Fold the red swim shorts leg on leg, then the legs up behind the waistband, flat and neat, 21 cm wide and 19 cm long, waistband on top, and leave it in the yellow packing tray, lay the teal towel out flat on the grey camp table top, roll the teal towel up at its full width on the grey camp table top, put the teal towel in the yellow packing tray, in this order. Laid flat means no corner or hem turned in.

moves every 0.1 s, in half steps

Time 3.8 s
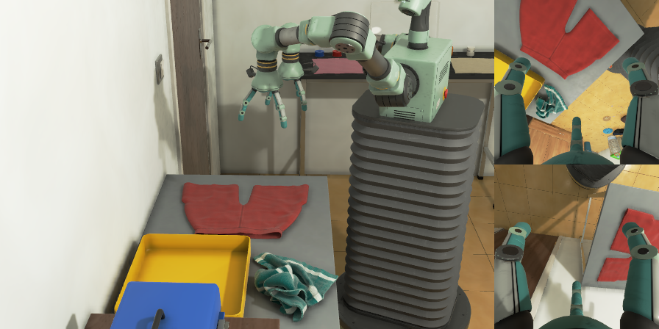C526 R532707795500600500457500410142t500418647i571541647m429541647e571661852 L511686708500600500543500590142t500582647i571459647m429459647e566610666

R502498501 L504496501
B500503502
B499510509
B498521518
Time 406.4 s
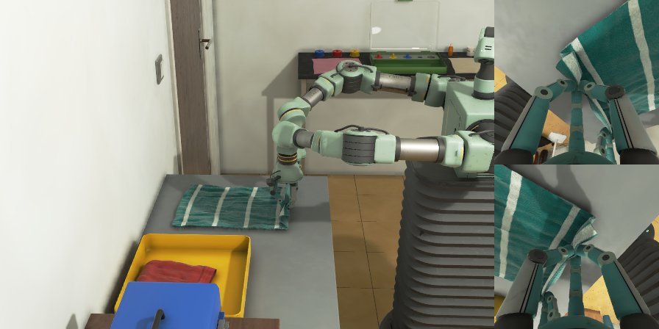C526 R530754728501600500599499487003t500488645i507502647m492503647e582678772 L525754691501600500401501514004t500512646i509495647m493496648e572682640

R473502501 L472500503
R474502503 L474502503501500502500
R476504502501500502500 L476504502
R478506502 L478506502
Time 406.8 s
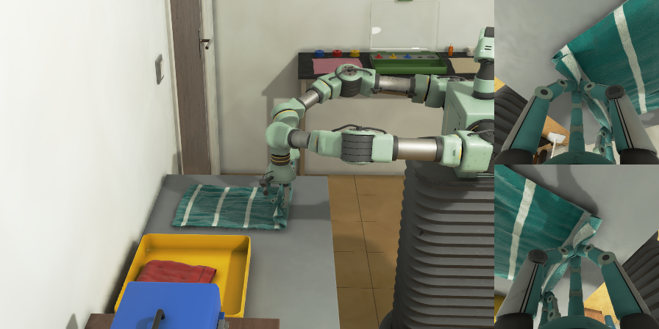C526 R525755728500600500599500486003t500488645i507502647m492503647e581680769 L520755692500600500401500514004t500512646i509495647m493496648e572683645

R480512501 L480512501
R482518503 L482516501
R484522502 L484522500
R486522502 L487524499
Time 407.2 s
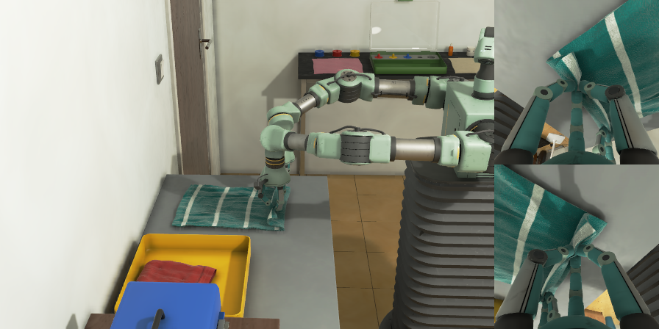C526 R521758729500600500599500486003t500488645i507502647m492503647e580683765 L516758692500600500401500514004t500512646i509495647m493496648e572687650

R492518500 L492520500
R496514501 L496514499
R500506500
R502502499
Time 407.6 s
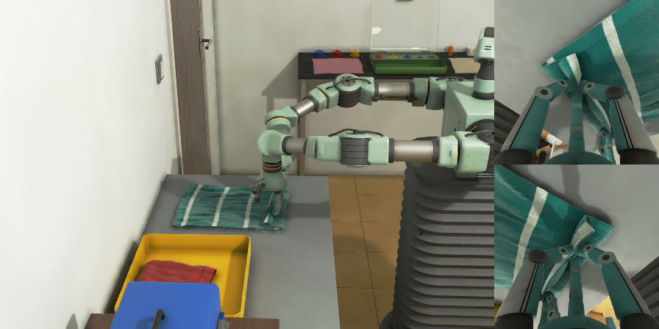C526 R519761729500600500599500486003t500488645i507502647m492503647e580686762 L514761692500600500401500514004t500512646i509495647m493496648e572690653

hold
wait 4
R506498500 L506496500
hold
hold
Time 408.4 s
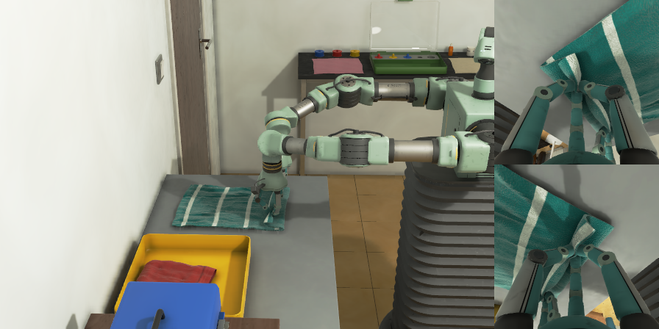C526 R519761729500600500599500486003t500488645i507502647m492503647e580686762 L514761692500600500401500514004t500512646i509495647m493496648e572690653

hold
hold
R506492500 L508492498
R510486499 L512486497
R516478500 L516478498
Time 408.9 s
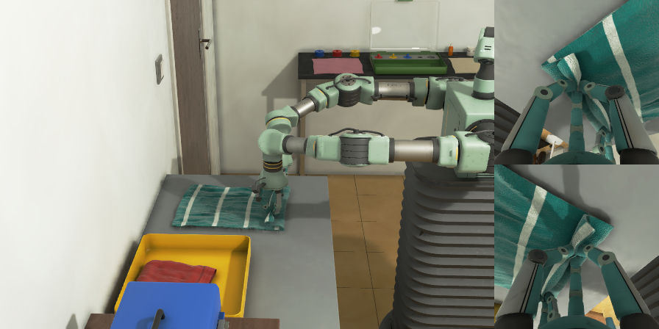C526 R519760729500600500599500486003t500488645i507502647m492503647e580686763 L514760692500600500401500514004t500512646i509495647m493496648e572689652

R523472500 L522474498
R527470501 L528472497
R531472498 L532472495
R532476497 L534476497
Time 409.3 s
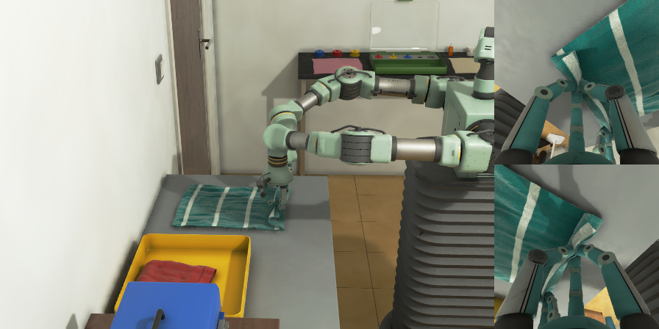C526 R524756729499600500599501486003t500488645i507502647m492503647e581681767 L519756692500600500401500514004t500512646i509495647m493496648e572685647

R534480497 L534482497
R537486498 L536486496
R539490498 L539490498
R539492498499500498500 L541492497
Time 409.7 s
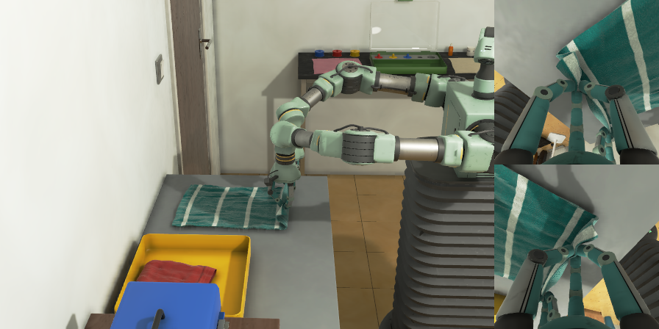C526 R529754728499600500599501486003t500488645i507502647m492503647e582678772 L524754691500600500401500514004t500512646i509495647m493496648e572682641

R539494498 L539494498
R532494497 L530496496
R525496500 L522496498
L514498498
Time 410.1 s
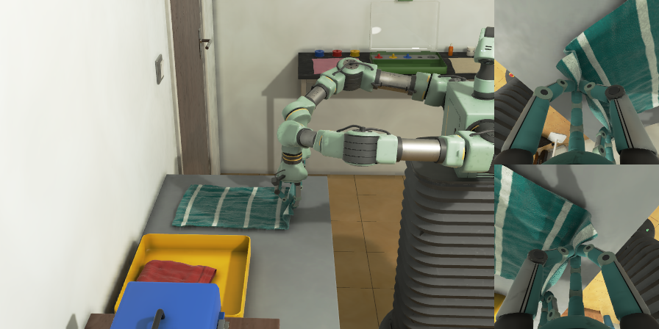C526 R534753728500600500599500486003t500488645i507502647m492503647e583676776 L529753691500600500401500514004t500512646i509495647m493496648e573680637

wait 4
R504498499
hold
L501498502
hold
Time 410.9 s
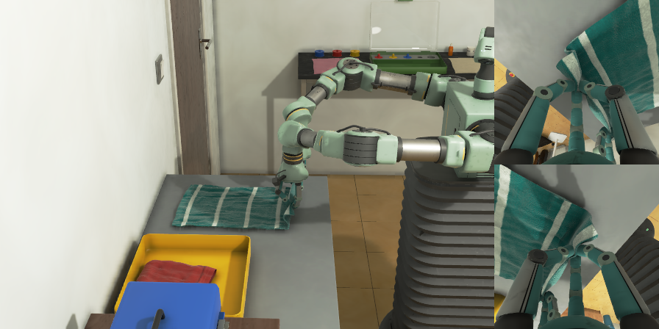C526 R535753728500600500599500486003t500488645i507502647m492503647e583676776 L530754691500600500401500514004t500512646i509495647m493496648e573680636

hold
hold
L504496499
hold
R506496500 L508496498 B502500500
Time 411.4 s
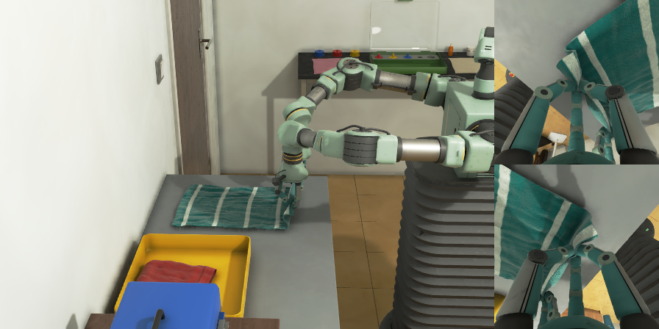C526 R535753728500600500599500486003t500488645i507502647m492503647e583676776 L529753691500600500401500514004t500512646i509495647m493496648e573680637

R510496499 L512498499 B504500500
R515498500 L514498498 B506500500
R518500499 L518498499 B508500500
R525498500 L525498500 B510501500
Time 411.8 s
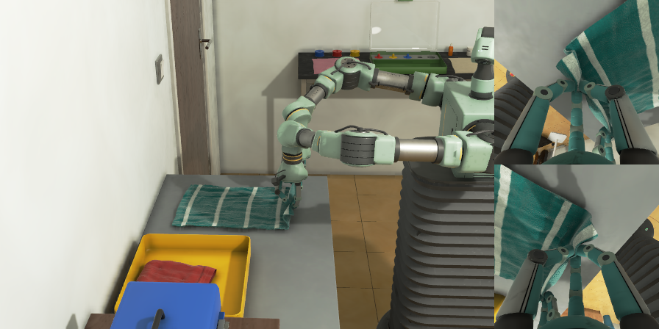C526 R534753728500600500599500486003t500488645i507502647m492503647e581676777 L529753691500600500401500514004t500512646i509495647m493496648e571680635

R529496498 L529498498 B511501499
R532498497 L532498497 B512501499
R535498499 L534496497 B514500500
R537498500 L537496498 B515500500
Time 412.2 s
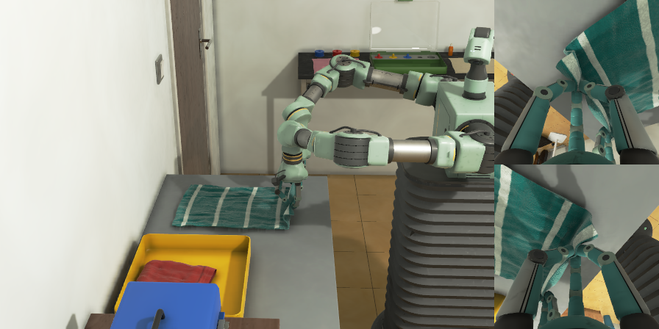C526 R534753728500600500599500486003t500488645i507502647m492503647e577675780 L529753691500600500401500514004t500512646i509495647m493496648e566679632

R537498500 L537498498 B516501500
R541498499 L541498499 B517501499
R543496497 L543496499500498500500 B517501499
R541496497 L543496497 B516501500
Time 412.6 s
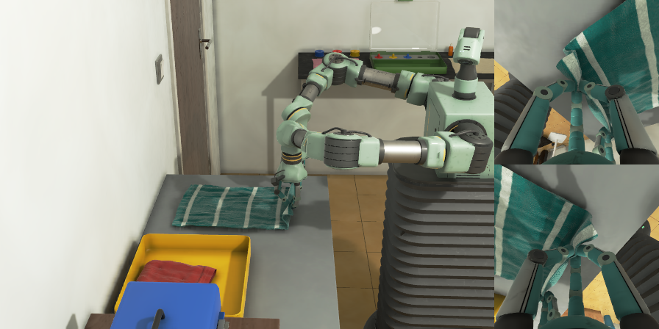C526 R534754728500600500599500486003t500488645i507502647m492503647e572674784 L529754691500600500401500514004t500512646i509495647m493496648e560679629

R541496499 L541496497 B516501500
R541496497 L541498497 B516500500
R539498498 L539498500 B516500499
R535500499 L535498501 B514501500
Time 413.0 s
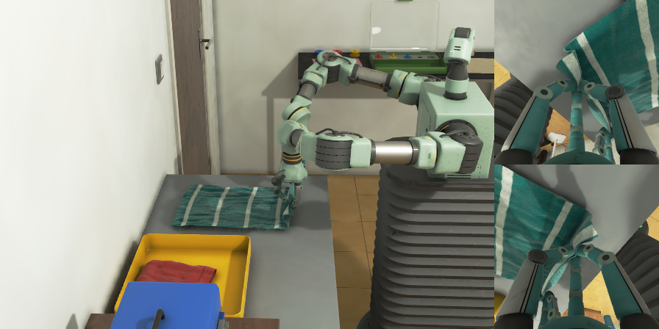C526 R534753728500600500599500486003t500488645i507502647m492503647e566673787 L529754691500600500401500514004t500512646i509495647m493496648e554678627

R533498499 L533498499 B513501500
R532496497 L530498496 B512501500
R529496498 L528496497 B510500499
R523498500 L523498500 B508500500
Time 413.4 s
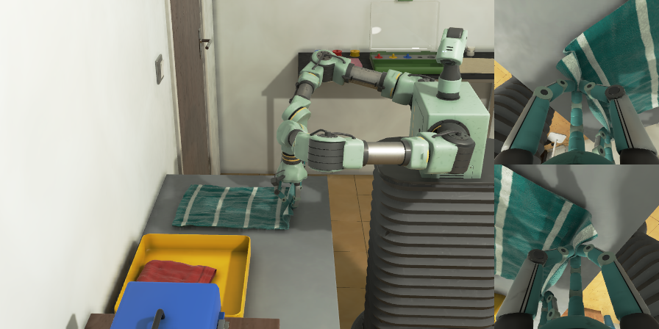C526 R534753728500600500599500486003t500488645i507502647m492503647e562673789 L529754691500600500401500514004t500512646i509495647m493496648e549678625

R518498499 L521498501 B506500500
R515496500 L515496500 B505500500
hold
L504496499
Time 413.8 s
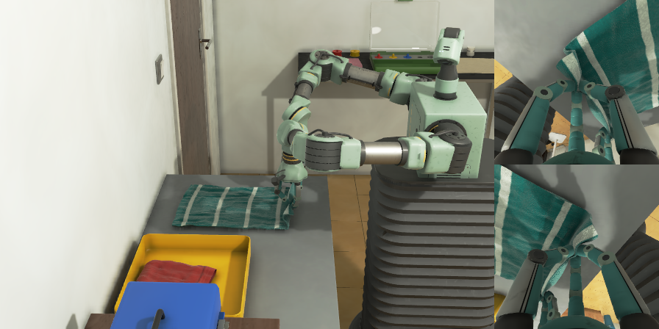C526 R534753728500600500599500486003t500488645i507502647m492503647e561672790 L529753691500600500401500514004t500512646i509495647m493496648e547678625

L504498499
hold
R502498499
hold
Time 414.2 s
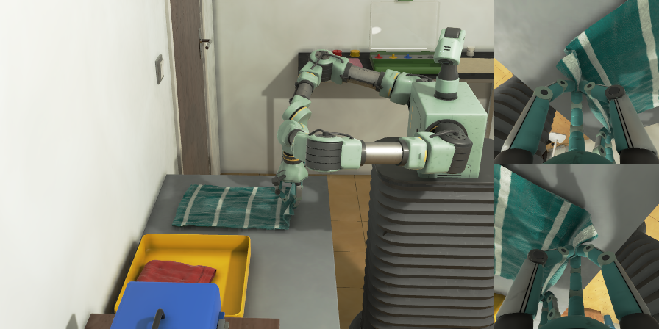C526 R535753728500600500599500486003t500488645i507502647m492503647e561672790 L529753691500600500401500514004t500512646i509495647m493496648e547678625

hold
hold
R504498501499500498500 L504498501499500498500
R508498500498500494500 L508498500498500494500
R510502499499500488500 L510502499499500488500
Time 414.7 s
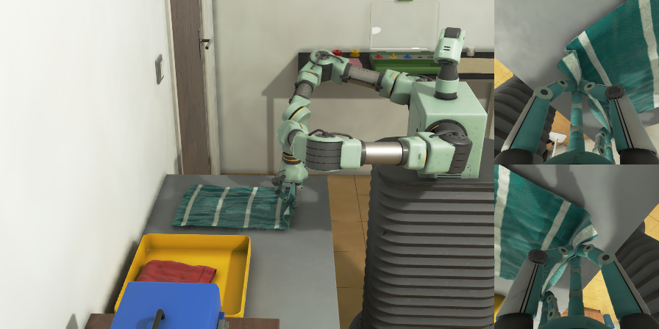C526 R535753728502600500599498486003t500488645i507502647m492503647e561673790 L530754691501600500401501514004t500512646i509495647m493496648e547678625

R512504499498500484500 L512504499498500484500
R514506498497500480500 L516506500499500480500
R516508500496500478500 L516506500498500478500
R518508499498500476500 L519508501498500476500
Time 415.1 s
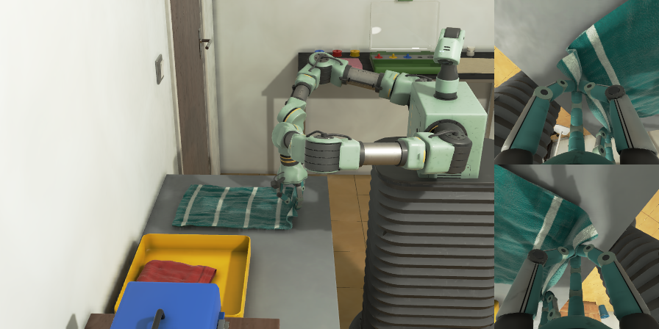C526 R537755728513599498598487486002t500488645i507502647m492503647e560675789 L532755691513599499402513513003t500512645i509495647m493496648e546680626

R518510497498498476500 L516508500495500474500
R516512498498500476500 L516510500495500474500
R516514498496500476500 L516512498498500476500
R516514500496500476500 L518516499498500476500
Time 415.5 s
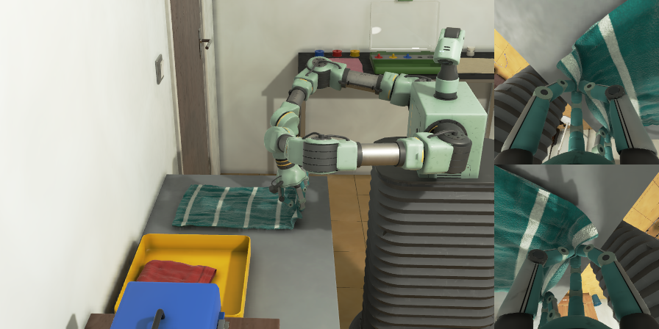C526 R540757727527596496595472486002t500488645i507502647m492503647e559679787 L535757691528596496405528513003t500511645i509495647m493496648e545682630

R518516499497500474500 L518518499498500476500
R516514500497500474500 L516516500496500476500
R512514499497500474500 L512512499496500476500
R504506501496500476500 L504506499498500476500
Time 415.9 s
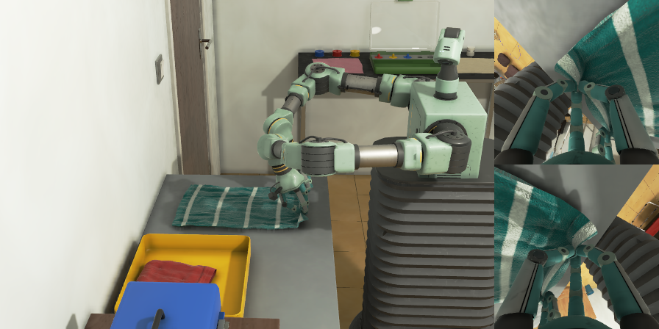C526 R543760727542590494590457487002t500488645i507503647m492503647e557683785 L538760691542591494410542512003t500511645i509495647m493496648e545686634

R494500502496500476500 L494500500497500474500
R484494502498500476500 L482494501498502476500
R473492501498500476500 L473492501496502476500
R469492502499500480500 L469492502497500480500
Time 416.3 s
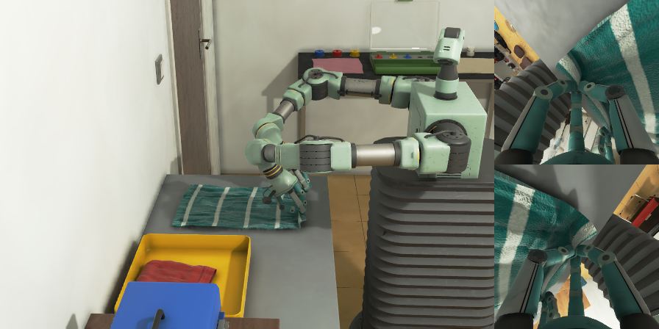C526 R541760727555583492582444488002t500488645i507503647m492503647e555686779 L536760691555583492418556512003t500511645i509495647m493496648e544688641

R469496502498500484500 L469496502497500482500
R471502502499500488500 L471500502
R473506501 L474506503498500492500
R475510500499500496500 L476510502499500496500
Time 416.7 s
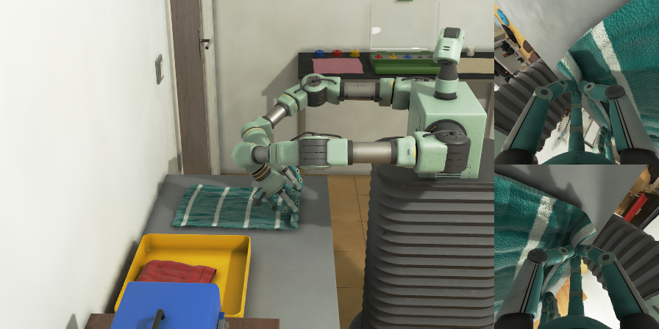C526 R535760728562578491577437489002t500488645i507503647m492503647e553689771 L530760691562578491423563511003t500511645i509495647m493496648e544690652

R478512502499500498500 L480512501
R484512502499500498500 L485510500
R490508501 L492508500500500500500
L498504501
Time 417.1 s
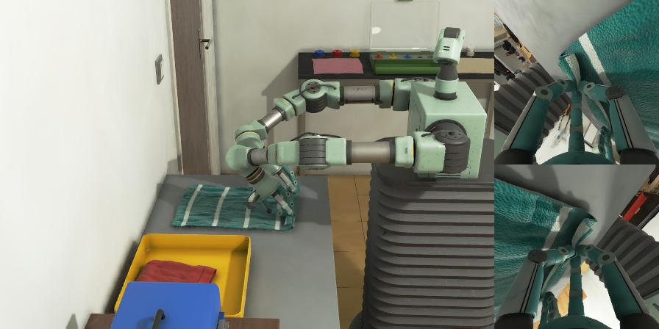C526 R531762728563577491576436489002t500488645i507503647m492503647e552692766 L526762692563577491424564511003t500511645i509495647m493496648e545694658

R502500499
hold
hold
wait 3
L507498496
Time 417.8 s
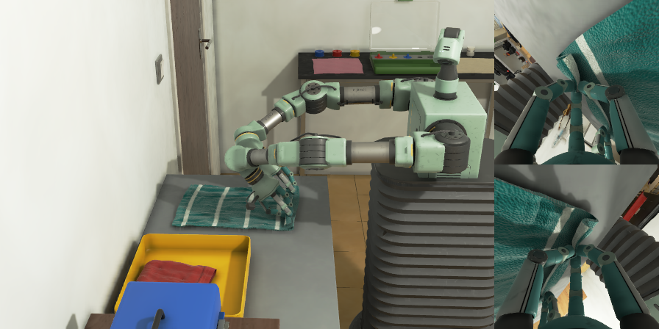C526 R531763728563577491576436489002t500488645i507503647m492503647e552692765 L526763692563577491424564511003t500511645i509495647m493496648e545694659

L509498495
hold
hold
hold
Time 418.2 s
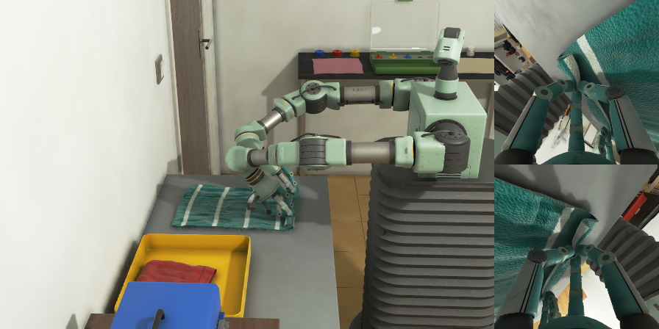C526 R531763728563577491576436489002t500488645i507503647m492503647e552692765 L526763691563577491424564511003t500511645i509495647m493496648e545694658

R504496501501500502500t500525484i465481466m536481466 L504496499501500502500t500475484i466519469m535520466
R502496501502500506500t500516490i475487478m526487478 L503496497502500506500t500484490i476514480m524515478
R502496501501500512500t500497498i498501494m503500494 L503496497501500512500t500503498i498501494m501501493
R502496501503500518500t500484501i516511499m485511499 L501496498503500518500t500517502i515491500m484491499
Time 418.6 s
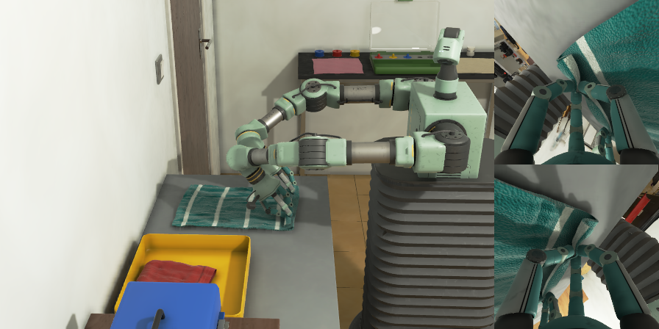C526 R531763728561579492578438489004t500488644i508503647m492503647e553691767 L526763691561579492422562511004t500511644i509495646m493495647e544693656

R502494499502500524500t500481503i519512500m481512500 L502496499502500522500t500520502i518489500m480489499
R500496500503500526500t500482503i520513501m481513501 L500496500503500526500t500518503i518489502m479489502
R499496498503500526500t500494501i510506501m490506501 L500496500503500528500t500507501i509495501m490495501
R498498501503500526500i503502500m498502500 L500496500505500528500t500500501i502499501m498499501
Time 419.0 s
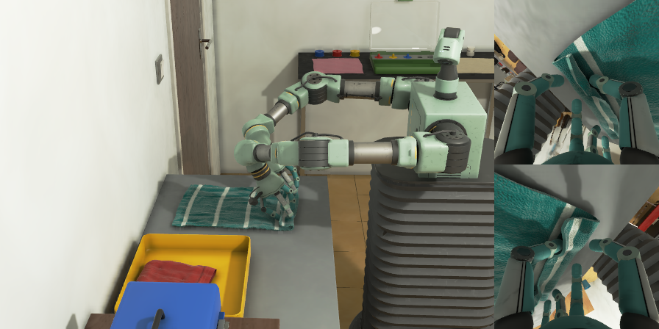C526 R530763728547588493587453488046t500469647i527516646m473516646e554687774 L525763691547588493413547512046t500531647i527485646m473485646e544689647

R498498501503500528500t500502500 L500498500505500526500t500498500
R500500500503500528500i499499500m501499500 L498498501505500526500
R499498498503500528500 L498500501503500526500
R500500500503500526500 L500500500503500528500
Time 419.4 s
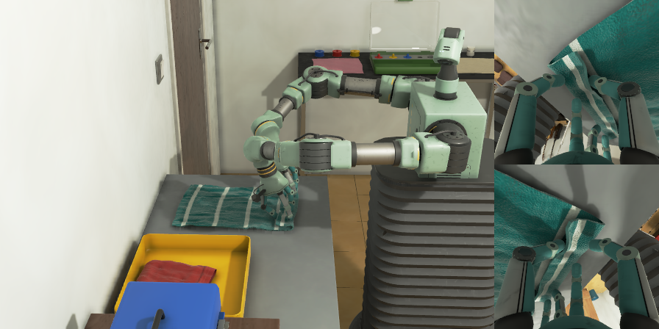C526 R529763728532595495594468487043t500470647i526515646m474515646e555684779 L524763691532595495406533513043t500529647i526485647m474485647e544686640

R500500500503500526500 L502502499503500528500
R500502500503500526500 L502500499505500528500
R500500500503500528500 L500502500505500526500
R502502499505500528500 L499500498505500526500
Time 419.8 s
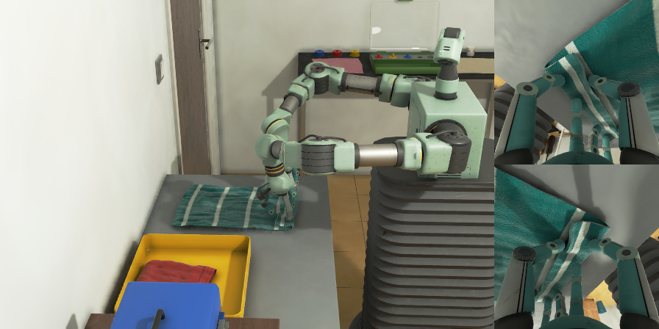C526 R528764728516599498598484487043t500471647i526515646m474515646e557682784 L523764692516599498402516514043t500529647i526485647m474485647e545685633

R502502499505500526500 L500502500503500526500
R502502499504500522500 L502500499502500524500
R502500499503500518500 L502500499503500518500
R502500499501500512500 L502500499501500512500
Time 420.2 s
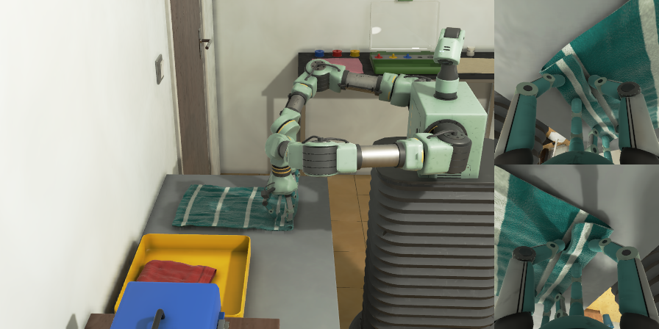C526 R527765728503600500599497486043t500471647i526515646m474515646e558680786 L522764692503600500401503514043t500529647i526485647m474485647e545684629

R502498499500500508500 L502500499502500508500
hold
R502498501
hold
hold
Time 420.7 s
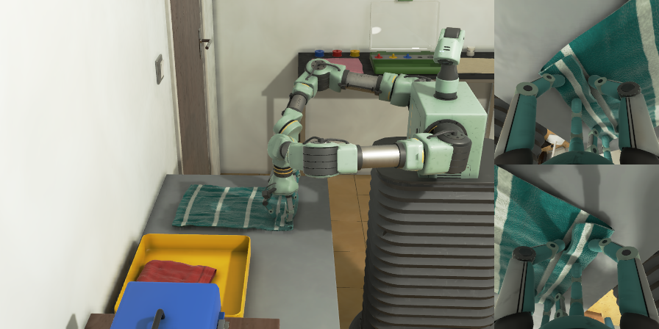C526 R527765728500600500599500486043t500471647i526515646m474515646e558680786 L522765692501600500401500514043t500529647i526485647m474485647e546684628

hold
hold
R500498500 L500498500
L498498501
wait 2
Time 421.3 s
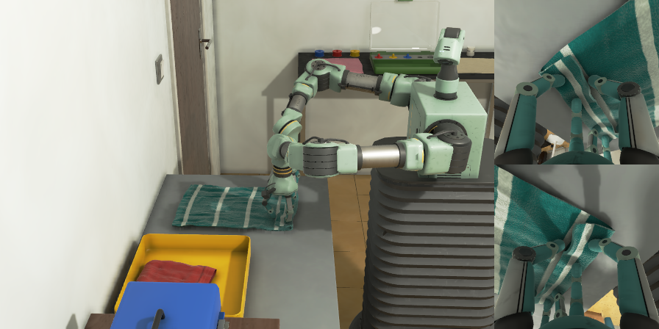C526 R527765728500600500599500486043t500471647i526515646m474515646e558680786 L522765692501600500401501514043t500529647i526485647m474485647e546684629

hold
L502494501t500504500i503498500m497498500
L502490501t500512500i510494500m490494500
L502486501t500520500i517490500m483490500
L502486499498500501500t500517500i516491500m484491500
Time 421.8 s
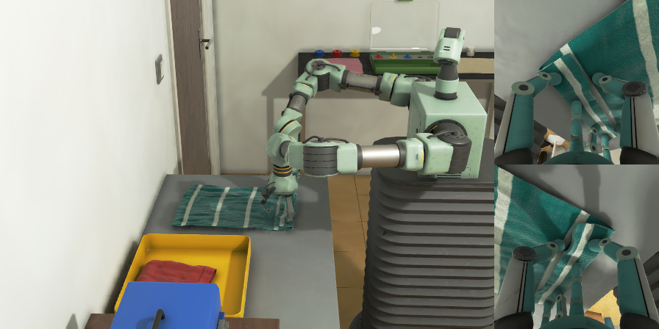C526 R527765728500600500599500486043t500471647i526515646m474515646e558680786 L522764692501600500401500514062t500540647i534481647m467481647e546684629

L504486499t500511500
L504488499
L508490500
L512492499
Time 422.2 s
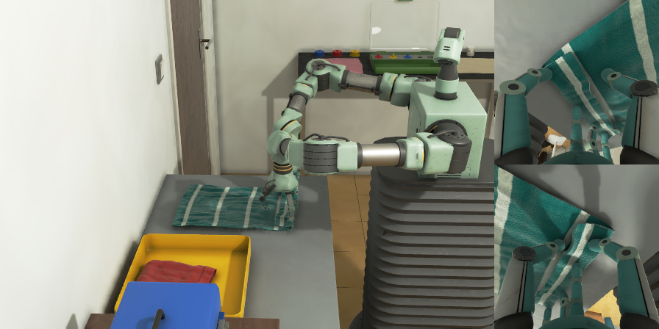C526 R527765728500600500599500486043t500471647i526515646m474515646e558680786 L522762692500600499401501514085t500551647i544475647m456475647e546682629

L516494498
L516496498
L516498498501498502500
L514500498
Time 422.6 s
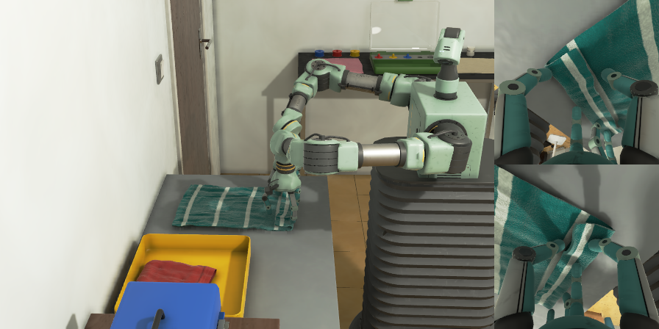C526 R527765728500600500599500486043t500471647i526515646m474515646e558680786 L524762691500600500401500514085t500551647i544475647m456475647e546682628

L512502499
L508502498
L506506498
L504508499
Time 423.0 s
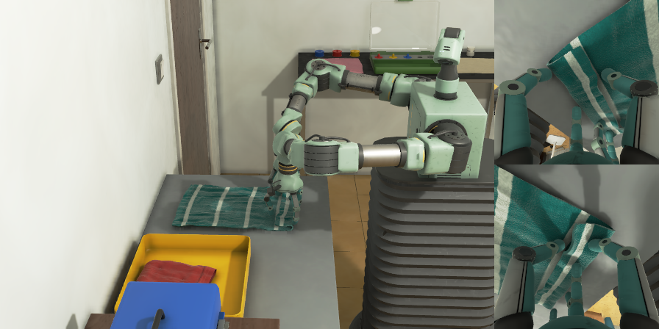C526 R527765728500600500599500486043t500471647i526515646m474515646e558680786 L526763691500600500401500513085t500551647i544475647m456475647e546682627

L504510499
L502510499
L502510499
L502508501
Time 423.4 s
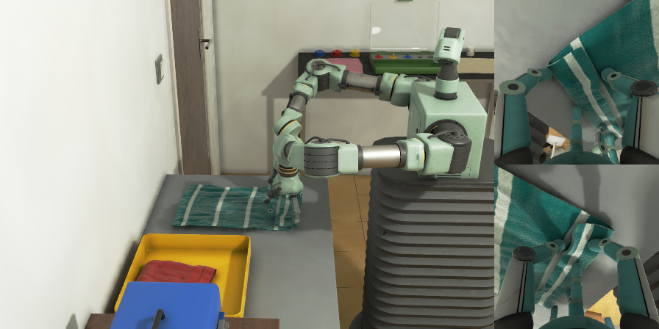C526 R527765728500600500599500486043t500471647i526515646m474515646e558680786 L526765691500600500401500513085t500551647i544475647m456475647e546684627

hold
hold
hold
R502494501t500495500i504502500m496502500
R502492501t500487500i511506500m489506500
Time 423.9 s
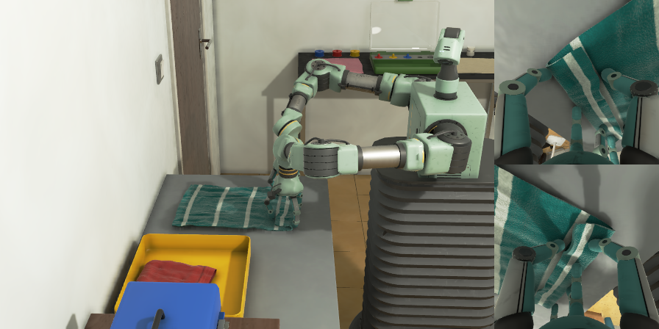C526 R527765728500600500599500486043t500470647i526515646m474515646e558680786 L526766691500600500401500513085t500551647i544475647m456475647e546684627

R502486501t500479500i518510500m482510500
R504484499
R504484499
R504488499
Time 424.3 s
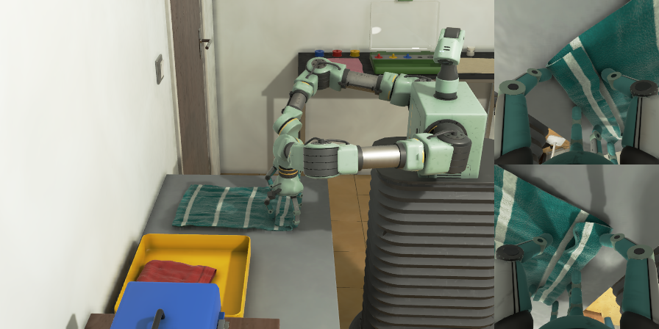C526 R527763729500600500599500486081t500451647i542524646m458524646e558678787 L526766691500600500401500513085t500551647i544475647m456475647e546684627

R508490500
R512492499
R518494499
R518496499
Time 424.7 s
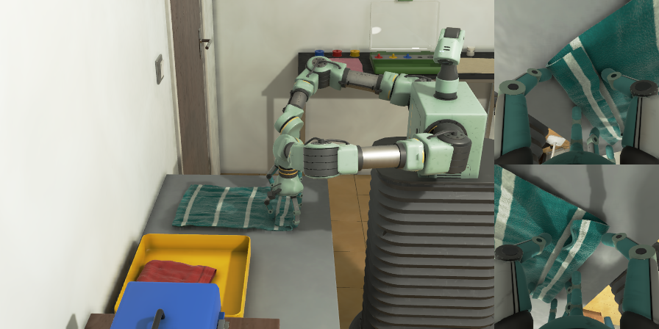C526 R529762728500600500599500486085t500449647i544525646m456525646e559678787 L526765691500600500401500513085t500551647i544475647m456475647e546684627

R518498497
R516500498
R514502498
R510504499
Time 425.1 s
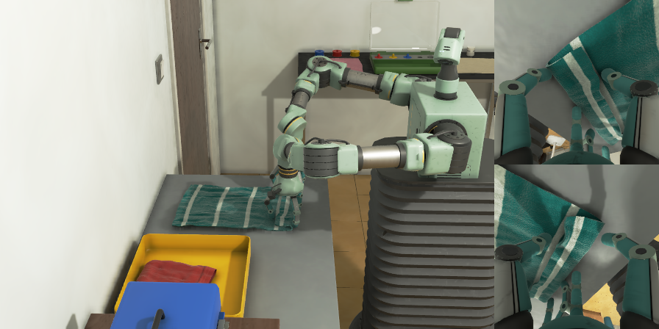C526 R531762728500600500599500486085t500449647i544525646m456525646e559678788 L526765691500600500401500513085t500551647i544475647m456475647e546684627

R508506498
R504508499
R504510499
R502512501
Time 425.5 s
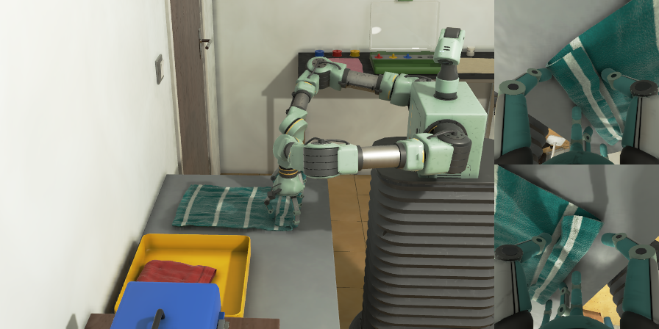C526 R532764728500600500599500486085t500449647i544525646m456525646e559679788 L526765691500600500401500513085t500551647i544475647m456475647e546684627

R502510501
R502508499
hold
hold
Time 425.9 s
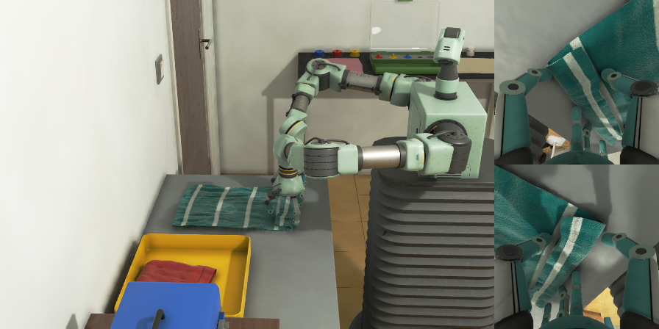C526 R532765728500600500599500486085t500449647i544525646m456525646e558680788 L526765691500600500401500513085t500551647i544475647m456475647e546684627

hold
R502492499501502502500t500504500i496498500m504498500 L502492499500502500500t500496500i497502500m503502500
R501488502t500505500i495498500m505498500 L502488499t500495500i496502500m504502500
R502484501t500505500 L504484499m504502500
R504486501t500505500i496498500m504498500 L506486498t500495500i496502500m504502500
